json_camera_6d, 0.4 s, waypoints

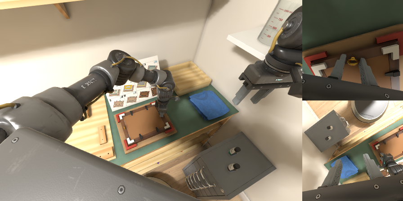R 296 -2 392, 0 62 79, -100 7 -5, 50. L 69 80 829, 0 62 79, -9 78 -62, 32. Base. Head 20 52. Camera 769, 0 -62 -79
{"right": {"position": [0.296, -0.002, 0.392], "rotation": [0.084, 0.783, -0.617, -0.997, 0.065, -0.052], "gripper": 0.050}, "left": {"position": [0.069, 0.080, 0.829], "rotation": [0.996, 0.070, -0.055, -0.089, 0.782, -0.617], "gripper": 0.032}, "base": [0.000, 0.000, 0.000], "head": [0.348, 0.907]}

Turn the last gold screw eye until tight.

{"right": {"position": [0.296, -0.002, 0.392], "rotation": [0.084, 0.783, -0.617, -0.997, 0.066, -0.052], "gripper": 0.050}, "left": {"position": [0.070, 0.080, 0.829], "rotation": [0.673, -0.578, 0.462, 0.740, 0.529, -0.415], "gripper": 0.032}, "base": [0.000, 0.000, 0.000], "head": [0.347, 0.907]}
